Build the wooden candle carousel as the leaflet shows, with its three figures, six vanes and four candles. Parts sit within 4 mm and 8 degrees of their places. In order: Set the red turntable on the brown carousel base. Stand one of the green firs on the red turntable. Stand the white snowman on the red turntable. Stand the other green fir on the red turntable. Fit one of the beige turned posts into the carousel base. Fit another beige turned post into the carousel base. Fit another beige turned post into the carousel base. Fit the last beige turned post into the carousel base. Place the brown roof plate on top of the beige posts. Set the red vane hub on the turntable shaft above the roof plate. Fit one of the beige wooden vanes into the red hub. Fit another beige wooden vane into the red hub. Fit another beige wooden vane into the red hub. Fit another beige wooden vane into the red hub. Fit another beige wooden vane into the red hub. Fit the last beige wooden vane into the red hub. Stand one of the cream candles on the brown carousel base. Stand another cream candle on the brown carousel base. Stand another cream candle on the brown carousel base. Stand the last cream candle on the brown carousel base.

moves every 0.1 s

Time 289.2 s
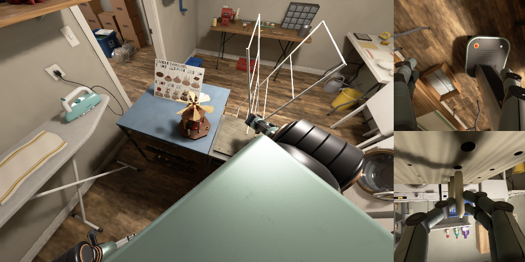C555 R634678365587547489513500599009t500487646i512513647m488513647e586607305 L421667226496600498581504558126t500575645i512426647m488426647e467619162

R499493500
R497487501
R490482506502499500500
R480479512504498500500
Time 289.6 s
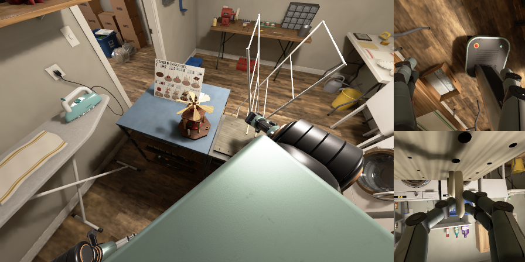C555 R632674367587547490512499599009t500487646i512513647m488513647e588605305 L421667226496600498581504558126t500575645i512426647m488426647e467619162

R470477518506497501500
R463476522507497502500
R460476523507496502500
R461477523508496502500
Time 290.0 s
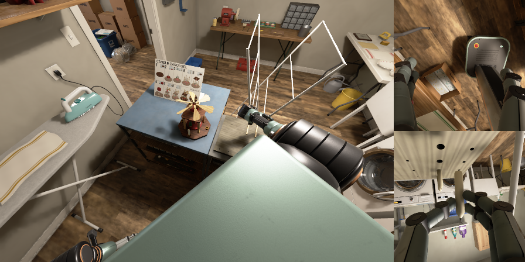C555 R618664376587550499507490599009t500487646i512513647m488513647e588604306 L421667226496600498581504558126t500575645i512426647m488426647e467619162

R460477524509495503500
R460477523509495504500
R459476523509495505500
R459476523510495505500
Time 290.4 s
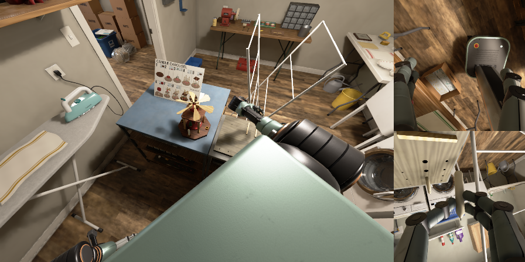C555 R600655388583554513501476597009t500487646i512513647m488513647e584606309 L421667226496600498581504558126t500575645i512426647m488426647e467619162

R460477522510495505500
R460477522510495506500
R461477522510494506500
R460476522511494506500
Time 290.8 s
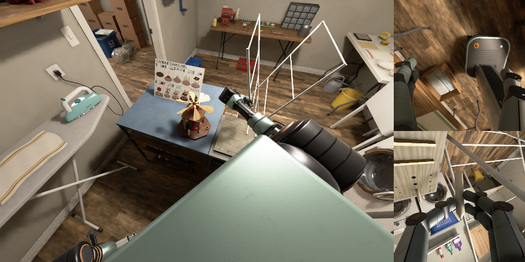C555 R583645398577558527496462592009t500487646i512513647m488513647e577608313 L421667226496600498581504558126t500575645i512426647m488426647e467619162

R460476522511495507500
R460476522511495508500
R460476521511495508500
R460476521511495508500
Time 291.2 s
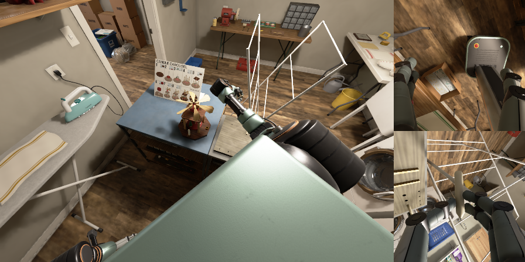C555 R565635409567561542495447585009t500487646i512513647m488513647e567609317 L421667226496600498581504558126t500575645i512426647m488426647e467619162

R460475521511495508500
R461476520510495508500
R463477520510495508500
R467480518509495507500
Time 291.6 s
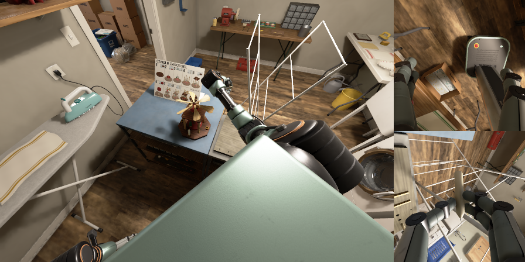C555 R548625419557560556496434575009t500487646i512513647m488513647e556610321 L421667226496600498581504558126t500575645i512426647m488426647e467618162

R476485512506496505500
R486490506504498503500
R494494502
R498498500
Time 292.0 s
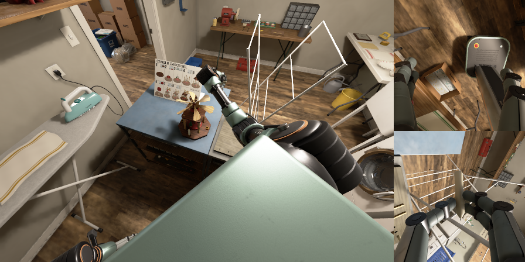C555 R541621423552559562497429570009t500487646i512513647m488513647e551609322 L421667226496600498581504558126t500575645i512426647m488426647e467618162

R500499499
hold
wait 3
R501499498
hold
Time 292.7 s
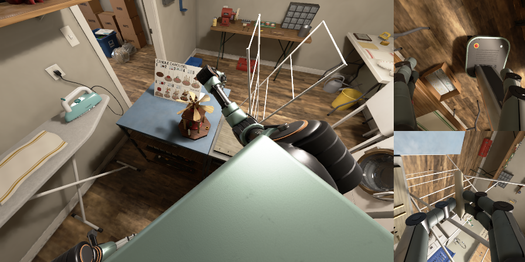C555 R541621423552559562497429570009t500487646i512513647m488513647e551609322 L421667226496600498581504558126t500575645i512426647m488426647e467618162

hold
hold
B501499504
Rm500495498 B505497516
B510494533
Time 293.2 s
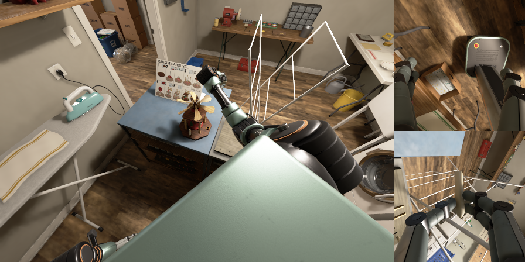C555 R541621423551559562497429570009t500487646i512513647m488512647e551609323 L421667226496600498581504558126t500575645i512426647m488426647e467619162

B515491549
L499500501 B519489560
B521489564
B521489565
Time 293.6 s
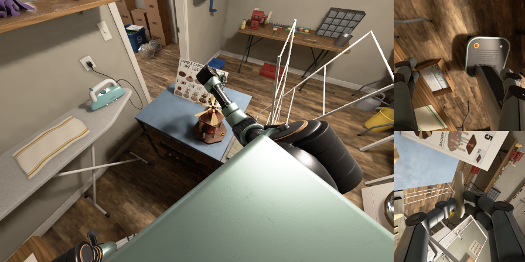C555 R541621423551559562497429571009t500487646i512513647m488512647e551609322 L421667226496600498581504558126t500575645i512426647m488426647e467618161

B519489563
B516491554
B512494539
B507496523
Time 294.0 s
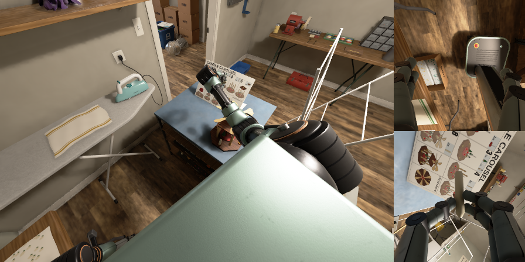C555 R541621423552559562497429571009t500487646i512513647m488512647e551609321 L421667226496600498581504558126t500575645i512426647m488426647e467618161

hold
hold
hold
hold
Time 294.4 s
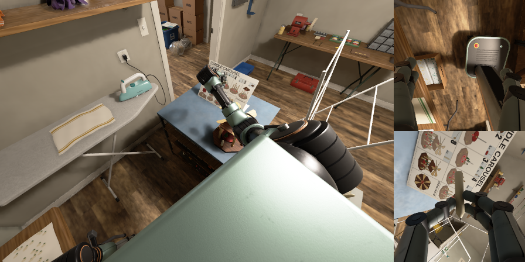C555 R541621423552559562497429570009t500487646i512513647m488512647e551609322 L421667226496600498581504558126t500575645i512426647m488426647e467618161

hold
hold
hold
hold
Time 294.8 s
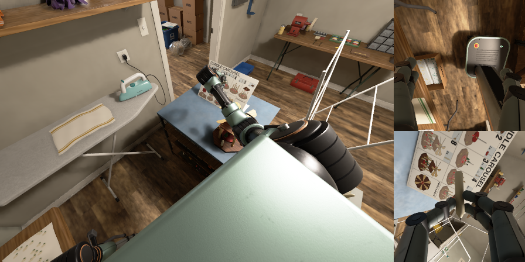C555 R541621423552559562497429571009t500487646i512513647m488512647e551609322 L421667226496600498581504558126t500575645i512426647m488426647e467618161

hold
R498505495499501499500
R495513492497502497500
R491525486495504495500
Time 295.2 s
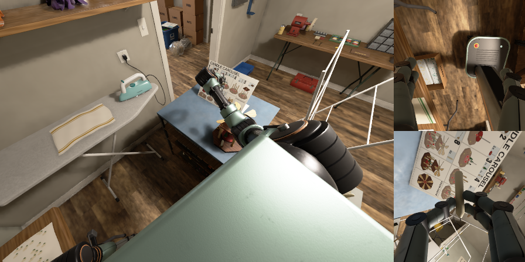C555 R540624422554560560497431572009t500487646i512513647m488512647e549610321 L421667226496600498581504558126t500575645i512426647m488426647e467618162

R487536480493506493500
R485542477491507491500
R484544475490506490500
R487544472488504489500
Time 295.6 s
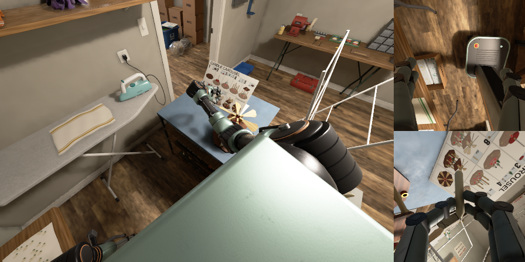C555 R534642413566559547496441581009t500487646i512513647m488512647e536614317 L421667226496600498581504558126t500575645i512426647m488426647e467618162

R491541470487501489500
R496535470486498489500
R500529471485496489500
R502526471484495489500
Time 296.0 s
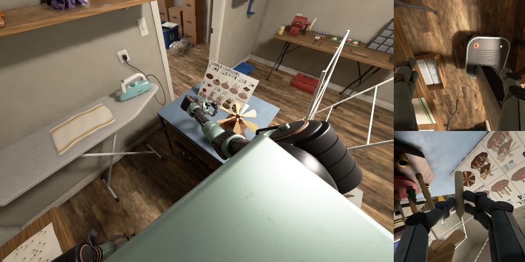C555 R532658400575556536486461591009t500487646i512513647m488512647e529616311 L421667226496600498581504558126t500575645i512426647m488426647e467618161

R503523472484495489500
R504520475485495490500
R504522475484494491500
R505518480486495492500
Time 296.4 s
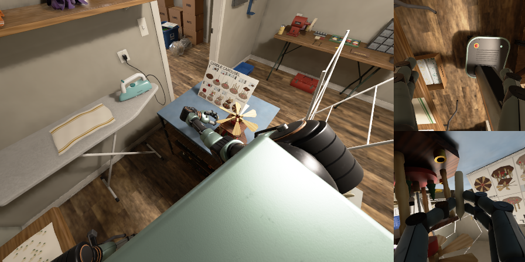C555 R533668389580552530473487595009t500487646i512513647m488512647e528619306 L421667226496600498581504558126t500575645i512426647m488426647e467618162

R507515484489496493500
R510512493493497496500
R511508500497499498500
R509504501
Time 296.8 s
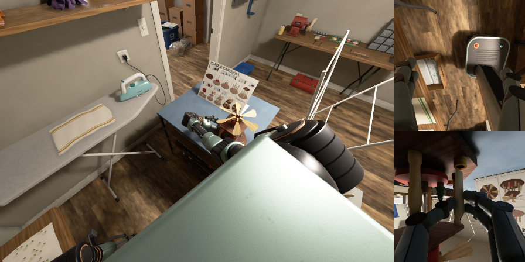C555 R537674385583549527469500595009t500487646i512513647m488512647e529620305 L421667226496600498581504558126t500575645i512426647m488426647e467618162

hold
hold
hold
R499501501499500501500
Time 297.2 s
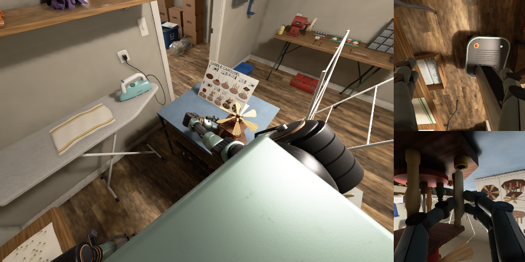C555 R538674385583549527469500595009t500487646i512513647m488512647e529620306 L421667226496600498581504558126t500575645i512426647m488426647e467618162

R499502503498500501500
R500501503
R500501500
R500500499
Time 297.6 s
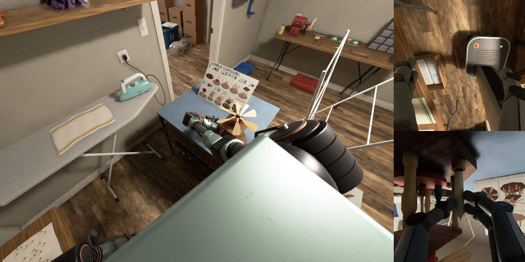C555 R537675386583550526469502595009t500487646i512513647m488512647e528618307 L421667226496600498581504558126t500575645i512426647m488426647e467618161

hold
hold
R500500499
R500501499500500501500
R500501499
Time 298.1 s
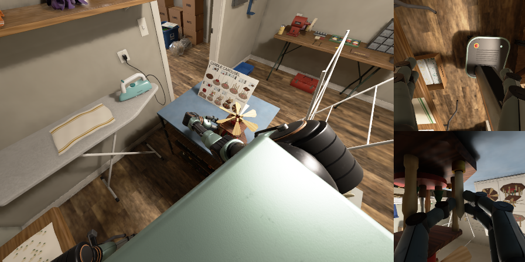C555 R537676386582551526469501595009t500487646i512513647m488512647e528618307 L421667226496600498581504558126t500575645i512426647m488426647e467618162

R501501499
hold
R501500499
R500501499
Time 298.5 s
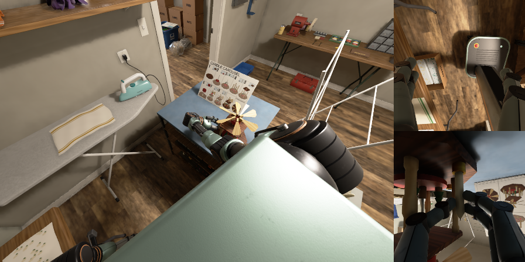C555 R537676386582551526469501595009t500487646i512513647m488512647e528618307 L421667226496600498581504558126t500575645i512426647m488426647e467618162

R500503499
hold
hold
hold
R501499499
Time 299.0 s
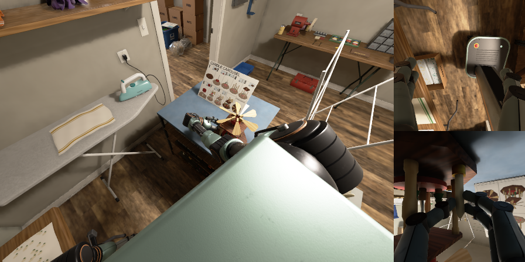C555 R537677386582551526469501595009t500487646i512513647m488512647e527618308 L421667226496600498581504558126t500575645i512426647m488426647e467618162

hold
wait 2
R501499500
hold
hold
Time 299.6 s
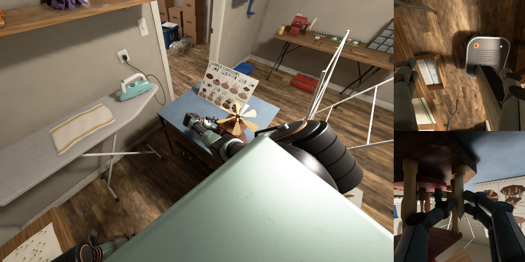C555 R538677386582551526469501595009t500487646i512513647m488512647e527618308 L421667226496600498581504558126t500575645i512426647m488426647e467618162

hold
R501501499
R501504499
R500505499
R500504499
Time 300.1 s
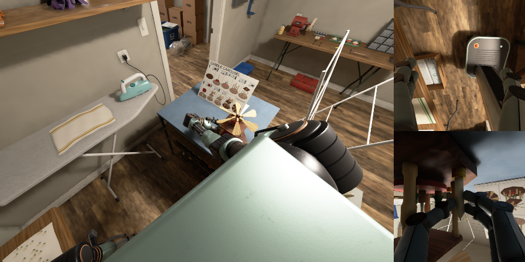C555 R538679386582551526469501595009t500487646i512513647m488512647e527617309 L421667226496600498581504558126t500575645i512426647m488426647e467618162

R500502499
hold
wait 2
Rt500502499i500499500m500498499
Rt500499500i500499500m500500501
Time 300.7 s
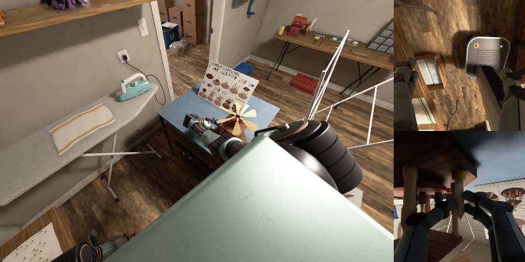C555 R538680387582551526469501595010t500486646i512513647m488513647e526617309 L421667226496600498581504558126t500575645i512426647m488426647e467618162

Rt500499500i500502500m500502500
Rt500497500i500503500m500503500
Rt500496500i500505500m500504500
Rt500495500i500505500m500505500
Ri500503500
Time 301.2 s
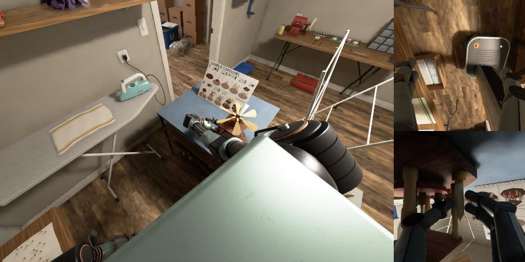C555 R537680386582551526469501595018t500482646i512517647m488516647e526617309 L421667226496600498581504558126t500575645i512426647m488426647e467618162

hold
hold
hold
R498497498
R492493497
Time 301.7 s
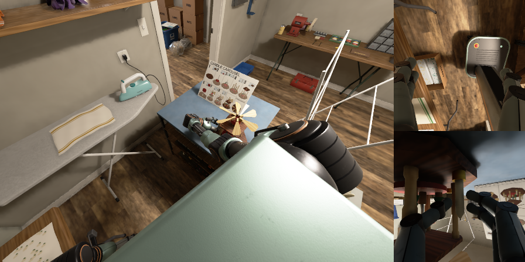C555 R537679386582551526469501595022t500480646i512518647m488519647e526617309 L421667226496600498581504558126t500575645i512426647m488426647e467618162

R486491491498499499500
R481489484494497499500m500500499
R480491472487495498500
R481495459480492496500
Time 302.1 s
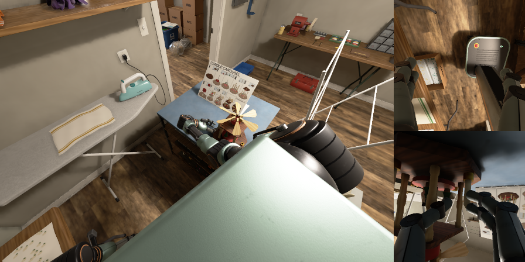C555 R529676377582552524464515592021t500480646i512519647m488518646e524620303 L421667226496600498581504558126t500575645i512426647m488426647e467618161

R488498450476490495500
R496500446473489495500
R505501446473489495500t500499499i500501500m500501500
R514501447473488494500
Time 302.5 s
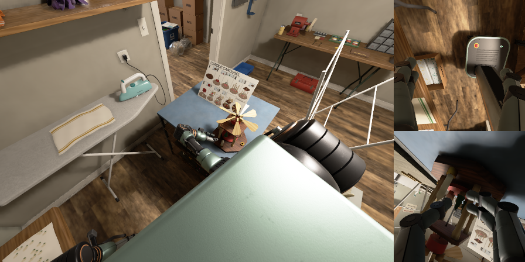C555 R528676354582555516452551571022t500480645i512519647m488519646e527626286 L421667226497600498581504558126t500575645i512426647m488426647e467618162

R524502451473487494500t500499500i500501500m500501500
R533502457475487494500i500501500
R540503462477487494500
R545502468479488494500
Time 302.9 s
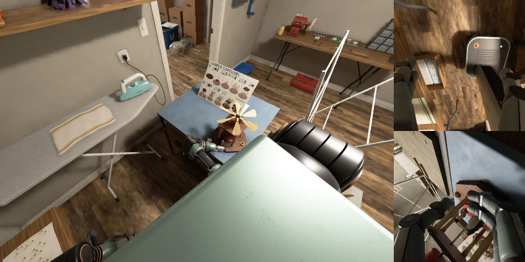C555 R542677337583554513446575537024t500479646i512520647m488520646e538629269 L421667226497600498581504558126t500575645i512426647m488426647e467619162

R549501471479488494500
R550501475480489494500
R551501478481490494500
R552501480481491494500
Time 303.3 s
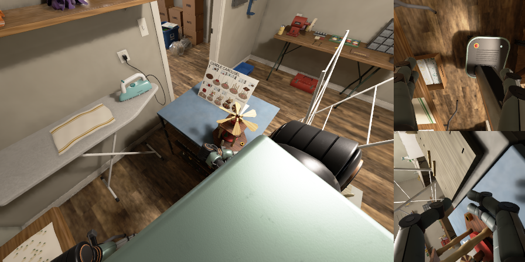C555 R564678326586550512449586504024t500479646i512520647m488520646e557628259 L421667226496600498581504558126t500575645i512426647m488426647e467619162

R552500481481491493500
R552500482481491493500
R553500483480492494500
R552499484479492494500
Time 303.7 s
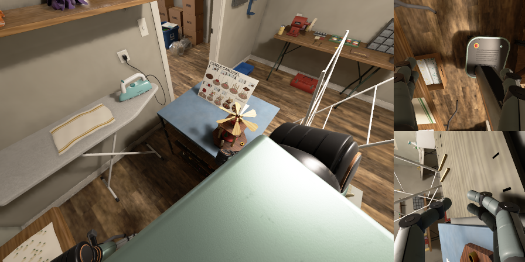C555 R586678318589545509459587472024t500479646i512520647m488520646e578620256 L421667226496600498581504558126t500575645i512426647m488426647e467619162

R552499484478493494500
R553500483478493493500
R551500484478494494500
R551500483477495494500
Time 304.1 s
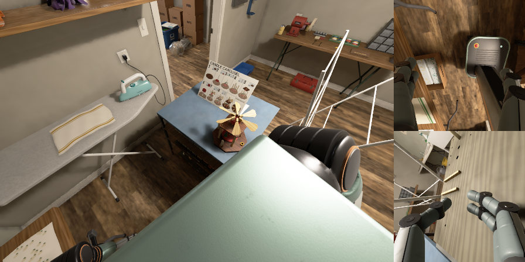C555 R609678310592539504471575440024t500479646i512520647m488520646e595610258 L421667226496600498581504558126t500575645i512426647m488426647e467619162

R552501482477496495500
R552502482478497495500
R552502483478497496500
R552502482478498497500
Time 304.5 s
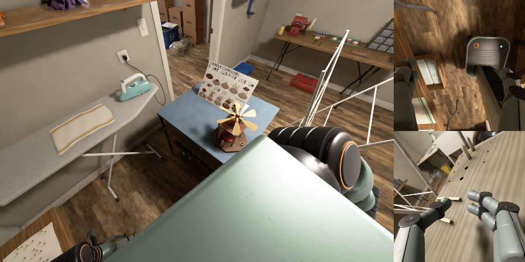C555 R632679302594533496478552418024t500479646i512520647m488520646e605600262 L421667226496600498581504558126t500575645i512426647m488426647e467619162

R551502482478499498500
R552502482479500499500
R551502483480500500500
R552503482481500500500
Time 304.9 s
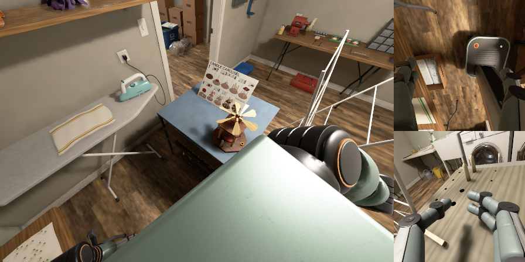C555 R655680294595529487480524405024t500479646i512520647m488520646e610593266 L421667226496600498581504558126t500575645i512426647m488426647e467619162

R548503483483501501500
R546502483484501502500
R538501487487501502500
R525500491491500501500
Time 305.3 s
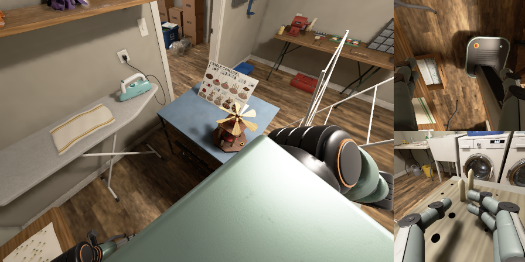C555 R673681288594527479478503403024t500479646i512520647m488520646e610593268 L421667226496600498581504558126t500575645i512426647m488426647e466619162

R513499495495500501500
hold
hold
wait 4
R498499500
